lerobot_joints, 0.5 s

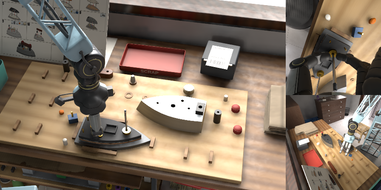R joints 9 35 -22 128 38 22 -72, 513 -233 61, 4 0 -100, 99 15 4, 14, tips 0 -20 157, 30 127 154, 0 17 160, -30 126 155. Torso joints 519. Base. Camera -401 -324 1088, 71 -5 -71, -8 -100 -2
{"j1.pos": 9.1, "j2.pos": 34.5, "j3.pos": -21.7, "j4.pos": 128.0, "j5.pos": 38.4, "j6.pos": 21.6, "j7.pos": -71.7, "grip.pos": 9, "thumb_x.pos": 0.0, "thumb_y.pos": -20.2, "thumb_z.pos": 157.4, "index_x.pos": 30.3, "index_y.pos": 127.4, "index_z.pos": 154.4, "middle_x.pos": 0.0, "middle_y.pos": 17.3, "middle_z.pos": 160.1, "ring_x.pos": -30.3, "ring_y.pos": 126.3, "ring_z.pos": 155.3, "t1.pos": 519.1, "forward.pos": 0.0, "left.pos": 0.0, "turn_left.pos": 0.0}

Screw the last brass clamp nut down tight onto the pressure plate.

{"j1.pos": -5.0, "j2.pos": 39.7, "j3.pos": -37.5, "j4.pos": 127.8, "j5.pos": 54.3, "j6.pos": 27.2, "j7.pos": -24.5, "grip.pos": 12, "thumb_x.pos": 0.0, "thumb_y.pos": -22.9, "thumb_z.pos": 161.4, "index_x.pos": 30.3, "index_y.pos": 128.3, "index_z.pos": 153.5, "middle_x.pos": 0.0, "middle_y.pos": 18.1, "middle_z.pos": 160.8, "ring_x.pos": -30.3, "ring_y.pos": 125.5, "ring_z.pos": 156.1, "t1.pos": 519.1, "forward.pos": 0.0, "left.pos": 0.0, "turn_left.pos": 0.0}
